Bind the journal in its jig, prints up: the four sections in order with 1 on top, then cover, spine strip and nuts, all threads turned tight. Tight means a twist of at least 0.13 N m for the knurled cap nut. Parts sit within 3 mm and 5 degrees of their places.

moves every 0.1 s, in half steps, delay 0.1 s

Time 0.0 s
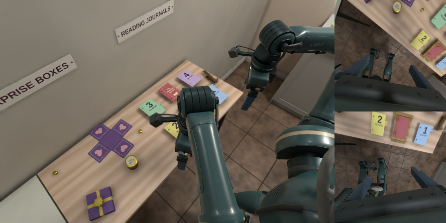C556 R563622351500600500532500595110e636584363 L509626306499600500533501594110e521584233

hold
B502500496
B509500486
B518500473
B527500459
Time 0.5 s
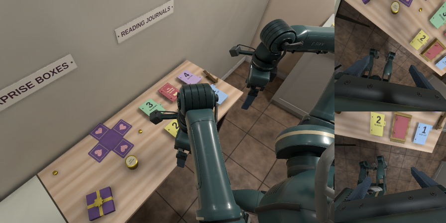C556 R564622353499600500535500594110e636584362 L509626309499600500536500593110e520584235

B534499447
B540499437
B545499430
B548498425
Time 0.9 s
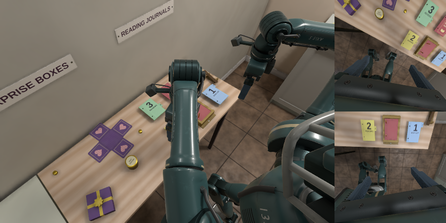C556 R566622363499600500550500587110e639584361 L505626329499600500550501586110e505584252

B549498423
B548498424
B546498428
B542498434
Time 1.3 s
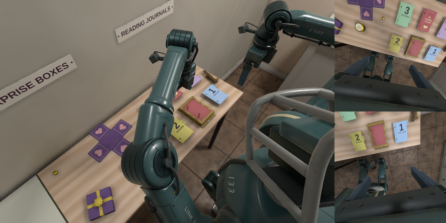C556 R572622377500600500568500574110e643584359 L505626357499600500568501573110e488584282

B537499442
B530499453
B522500466
B513500480
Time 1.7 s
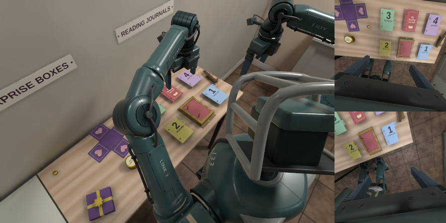C556 R578622386500600500579500562110e646584356 L509626377499600500579501561110e480584307

hold
hold
hold
hold
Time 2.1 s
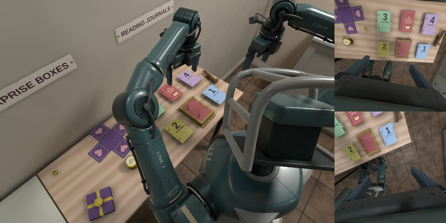C556 R580622387500600500580500560110e646584356 L510626379499600500581501559110e478584313

hold
E504500
E522501
E553502
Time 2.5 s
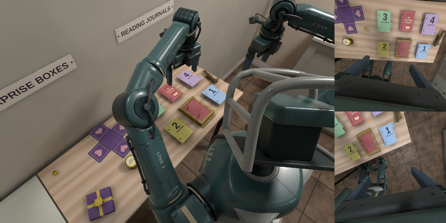C556 R580622387500600500580500560110e646584356 L509626379499600500581501559110e478584312

E588503
E617503
E632504
E632504
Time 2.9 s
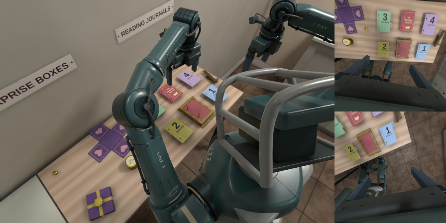C556 R580622387500600500580500560110e646584356 L509626379499600500581501559110e478584312

E615503
E585502
hold
hold
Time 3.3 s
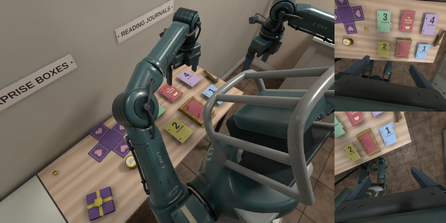C556 R580622387500600500580500560110e646584356 L509626379499600500581501559110e478584312

hold
hold
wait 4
R501498501
R504496504500504503500
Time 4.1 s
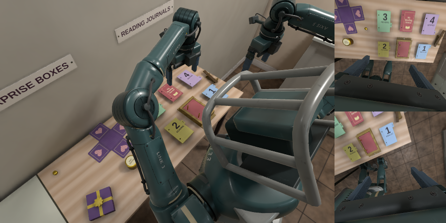C556 R580622387500600500580500560110e646584356 L509626379499600500581501559110e478584312

R507494507503506506500
R513492510504508507500
R516490513504510510500
R521488515504514513500
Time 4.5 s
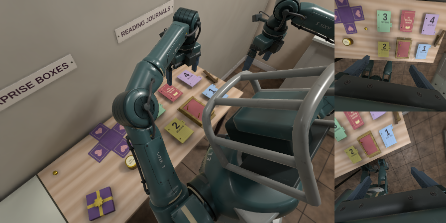C556 R581621388496600502582502557110e648586355 L509626379499600500581501559110e478584312

R524486518504516516500
R527486521506516517500
R528486522506518520500
R531484525507520521500
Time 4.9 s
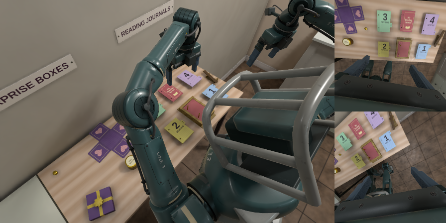C556 R586618392486599506587510548110e654592354 L509626379499600500581500559110e478584312

R533486527506520523500
R533488527504520524500
R531490528503520525500
R529490531502520527500e523558511
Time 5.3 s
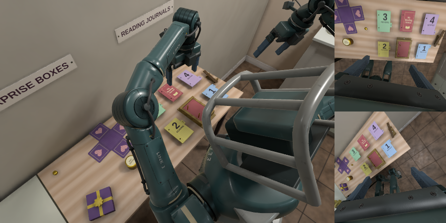C556 R593615397470595513590523536110e661603354 L509626379499600500581500559110e478584312

R526492534500520525500e517560520
R521494535499520527500e512562525
R516494535499518527500e507562527
R510494535499516527500e500560534
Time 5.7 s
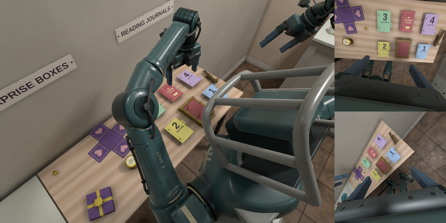C556 R598613404454587519588541522110e665616358 L509626379499600500581500559110e478584312

R503492537499514524500e492556542
R495490537497512523500e485548547
R488486535497510523500e479540550
R479480533497508520500e475532551
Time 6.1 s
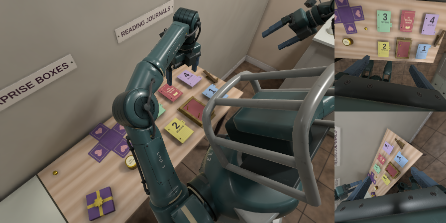C556 R599611412441577523580558513110e664628366 L509626379499600500581500559110e478584312

R472476531497506517500e468518555
R461474529499504513500e462510555
R451478524499500507500e455504554
R435486520499492499500e451490556 Le497498500
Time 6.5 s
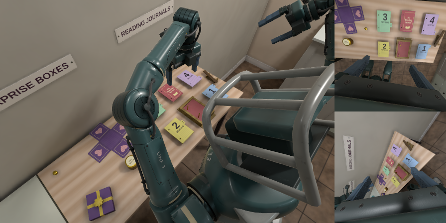C556 R594606419432569525573568508110e657633377 L510626379499600500581501559110e478584312

R422500513500484489500e445480553
R414516505500476477500e445472547
R417532496501472470500e445466541
R425542491501470467500e452468531
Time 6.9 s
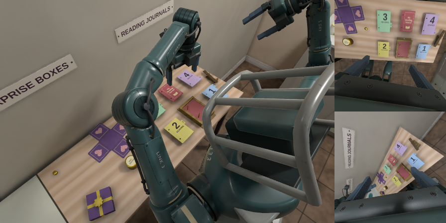C556 R578606422435574517576563515110e645629389 L509626379499600500581501559110e478584312

R435546486500470466500e451464527
R442546485500470463500e452462523
R452544486501472465500e456466519
R462540485501474467500e462468513
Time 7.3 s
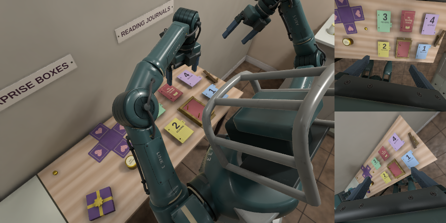C556 R564615419454589505584542533110e635621395 L509626379499600500581501559110e478584312

R470536488503478469500e466470509
R477530489503480472500e465468507
R482526490501482473500e472470503
R487524490501486476500e473472502
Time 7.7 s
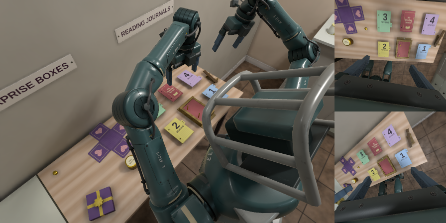C556 R557623416475597500585521549110e627615397 L509626379499600500581501559110e478584312

R491520492503488477500e477476500
R494516494503490480500e480478500
R497512497501492484500e483482500
R499508499501494487500e487486499
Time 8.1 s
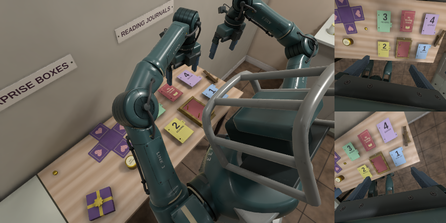C556 R555628415492600500582507557110e622609397 L509626379499600500581501559110e478584312

R499506499501494490500e490490499
R499504499500496494500
hold
hold
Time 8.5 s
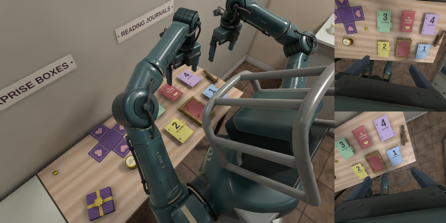C556 R554629414499600500580500560110e620607397 L509626379499600500581501559110e478584312

hold
R497508497e503496497 L491502494
R494518492500498500500e504494496 L480506489500498500500
R486532483e504496496 L462514479500494500500
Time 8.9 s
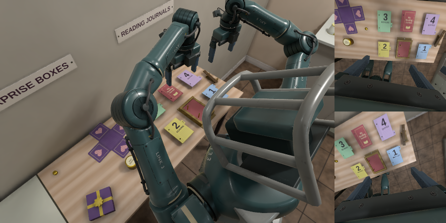C556 R554630414500600500580500560110e620607397 L508627379499600500581501559110e478584312

R477548478500496500500e503502500 L445520468500492500500
R469566469500494500500 L426524458500488500500
R464578462500492500500 L415528450500486500500
R461584459500492500500 L409532447500488500500e430506434
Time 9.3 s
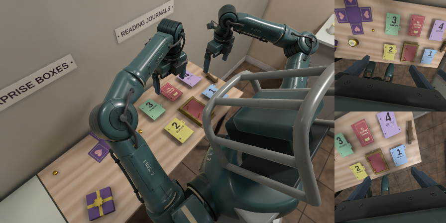C556 R549642409500600500578500563110e620607397 L496631371499600500576500565110e467583305

R461586459500492500500 L408532446500488500500e437508433
R461586459500492500500 L409530447500486500500e441512434
R461586459500492500500 L409530447500486500500e444518434
R461586459499492501500 L408530446499488501500e449522435
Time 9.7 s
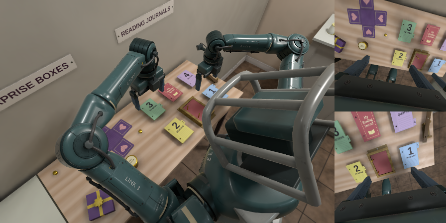C556 R541660400500600500574499567110e616611400 L476638360500600501570500572110e453585291

R463584461499492501500 L408532446499488501500e454526435
R467574465500494500500 L409532447499486501500e458528437
R474566472500494500500e468528513 L409532447500486500500e463530435
R483554483e479526510 L409530447500486500500e467530437
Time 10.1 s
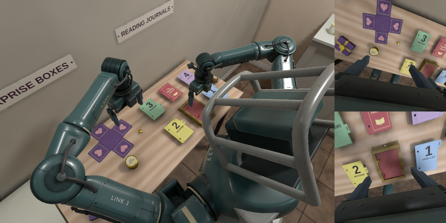C556 R533677392501600500571499571110e608615403 L457645348499600500562500578110e443591276

R490546490 L409530447500488500500e470532439
R496532496 L409530447499488501500e474534441
R500524497 L408532446499486501500e478536445
R500512500 L408532446499486501500e481538448
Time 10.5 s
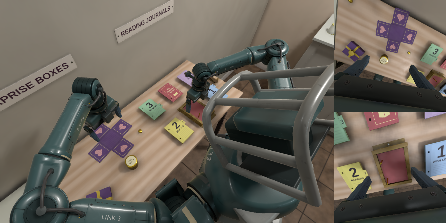C556 R532686390501600500570500572110e604620405 L438652336500600500555500584110e436598263

L409532447500486500500e481546451
L409532447500488500500e481550456
L410530448500488500500
L422526454499488501500
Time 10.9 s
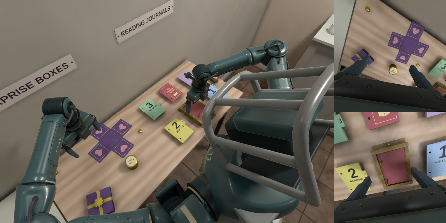C556 R532687390500600500570500572110e604620405 L419658325500600500547500588110e432607253

L436524462499490501500
L456516473501494501500
L472510483501496501500
hold
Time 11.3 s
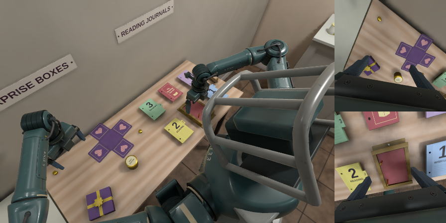C556 R532687390500600500570500572110e604620405 L407663318500600500541500591110e431613247

L496500499
hold
hold
L501500501
R500500503500500500489
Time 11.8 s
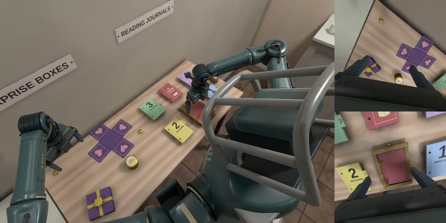C556 R532687390500600500570500572110e604620405 L405663317499600500541500591110e431614247

R500500511
R499500524
R499500547
R496500569
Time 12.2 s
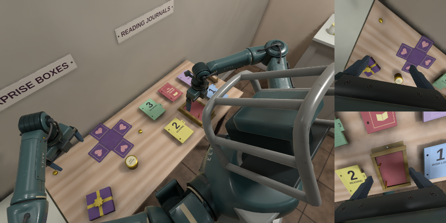C556 R531687394500600500570500572099e604621405 L406663317499600500541500591110e431614247

R495500591
R495498605
R497498612
R495498613
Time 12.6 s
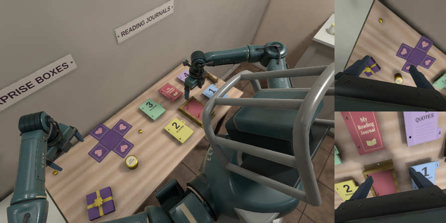C556 R530686413500600499570500572099e605623406 L406663317499600500541500591110e431614247

R494500615
R494500612
R494500606
R494502595
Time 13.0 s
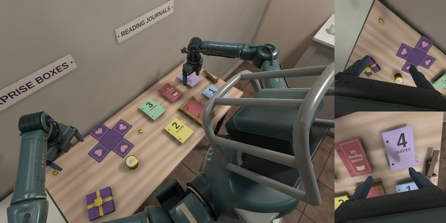C556 R529686437500600499570501572099e598625407 L406663317499600500541500591110e431614247

R493514572
R496526547501498499500
R499530524
R499526510
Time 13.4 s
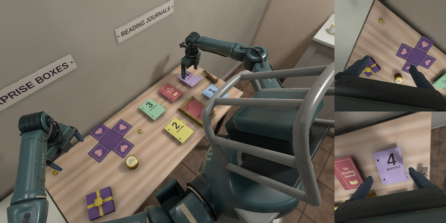C556 R529690451500600499569500572099e589629407 L406663317499600500541500591110e431614247

hold
hold
R500500500
hold
hold
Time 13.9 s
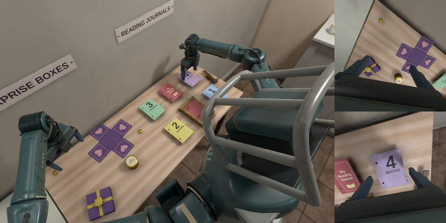C556 R529692452500600500569500572099e588631407 L406663317499600500541500591110e431614247

hold
R497506500500500500492e500498497
R497512500e496498499
R497520500
R499526501
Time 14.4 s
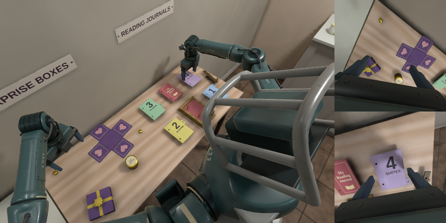C556 R528694452500600500569500572091e587630407 L406663317499600500541500591110e431614247

R500528503
R499522501
R500516500
R500510500500500500492
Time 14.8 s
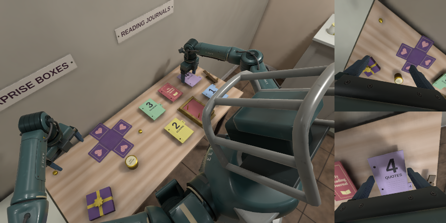C556 R528699452500600500569500572091e587633407 L406663317499600500541500591110e431614247

R500506500
R500504500
hold
R500498500
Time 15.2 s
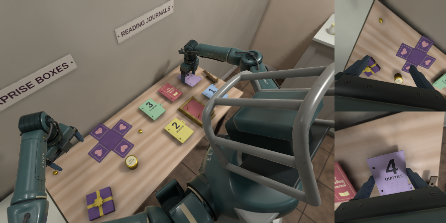C556 R528701452500600500569500572083e586634407 L406663317499600500541500591110e431614247

R500490500
R500480500
R501460499
R501444496
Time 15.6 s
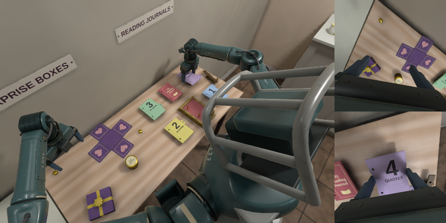C556 R528698452501600500569500572083e587633407 L406663317499600500541500591110e431614247

R501440482
R503448466
R507466442500502500500
R508486421
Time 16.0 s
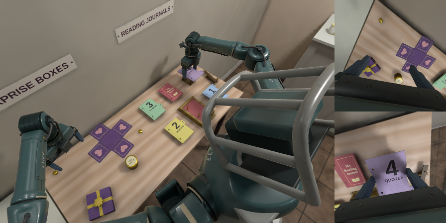C556 R529686447500600500569500572083e590627407 L406663317499600500541500591110e431614247

R511498404500500500500
R511500398e547484495
R510502395
R509502397499500501500
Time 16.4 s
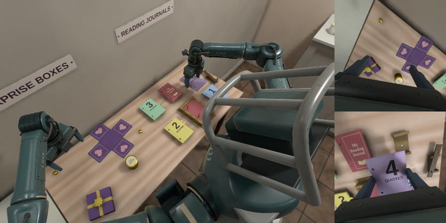C556 R531685426500600501569499572083e601624406 L406663317499600500541500591110e431614247

R509502397
R509502397
R509502405
R509502416e503490497
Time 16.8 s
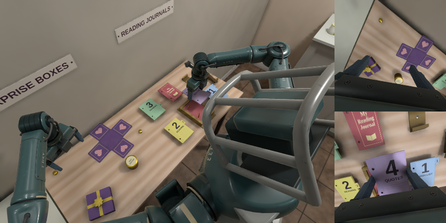C556 R533686405500600501569500572083e607622405 L406663317499600500541500591110e431614247

R505508438e499490499
R502514458
R501518479
R501518490
